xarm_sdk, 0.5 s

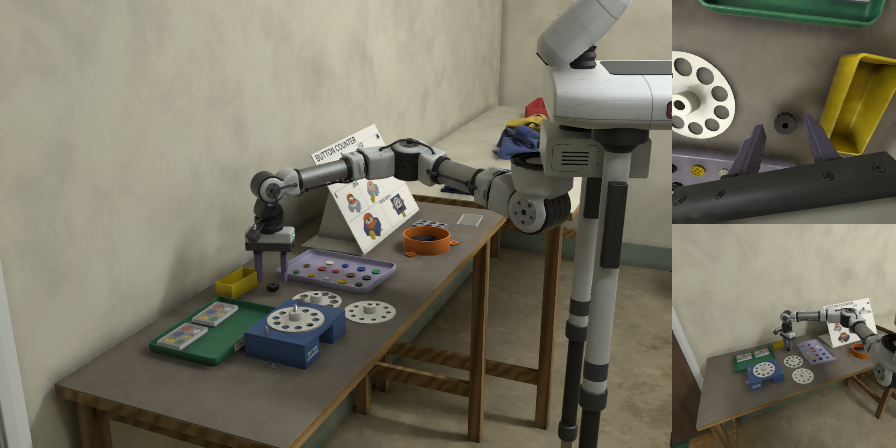R 852 -9 40, 0 0 -100, 100 4 0, 48. Base. Camera 363 1716 781, 18 -93 -32, -98 -18 -3
arm.set_servo_cartesian([851.6, -9.0, 39.6, 179.8, -0.1, 92.1])
arm.set_gripper_position(370)
base.move(0.0, 0.0, 0.0)

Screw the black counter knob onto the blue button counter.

arm.set_servo_cartesian([852.6, -14.3, 16.0, 179.8, -0.1, 95.1])
base.move(0.0, 0.1, 0.0)
